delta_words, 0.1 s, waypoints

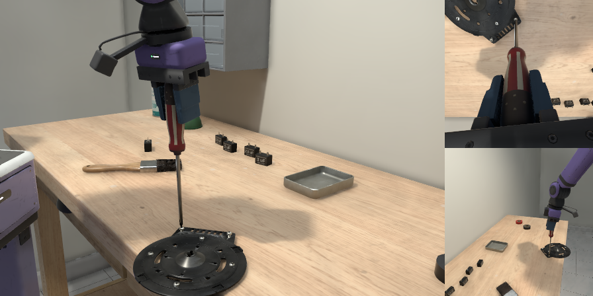R -63 128 609, 12 99 12, -76 2 65, 27. Camera 331, 0 29 96, 100 -1 0

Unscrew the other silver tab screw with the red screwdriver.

R down 2 ccw 1 close 10
